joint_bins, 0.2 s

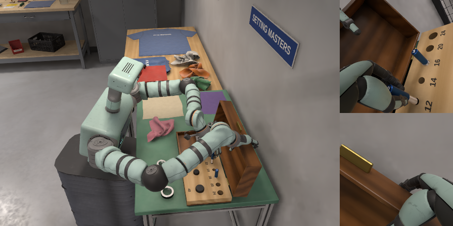R joints 107 57 -66 78 -110 64 -159, 692 -98 1044, 7 34 -94, 95 25 16, 81, tips 13 -10 103, 18 89 104, 3 90 105. L joints 108 37 -73 97 86 -86 92, 572 -56 933, 4 -2 -100, -93 36 -5, 6, tips 12 -31 105, 17 -51 106, 3 -48 105. Torso joints 140. Base. Camera 539 -955 1847, -14 79 -60, 99 16 -2

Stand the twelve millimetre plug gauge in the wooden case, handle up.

128 128 128 128 128 128 128 255 128 128 128 128 129 128 128 128 128 127 128 128 128 127 129 128 0 128 128 128 128 128 128 128 128 128 128 128 128 128
